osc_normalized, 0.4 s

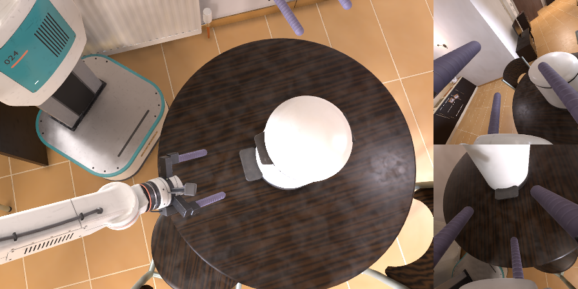R 616 -55 910, 45 62 -64, 89 -25 39, 116. L 679 308 1222, 88 -47 -7, -45 -79 -42, 116. Camera 695 -115 1808, -11 17 -98, 86 51 -1

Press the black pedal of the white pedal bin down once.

[-0.005, -0.007, 0.007, 0.000, 0.000, -0.001, -1.00, 0.003, -0.003, -0.001, 0.000, 0.000, -0.001, -1.00]
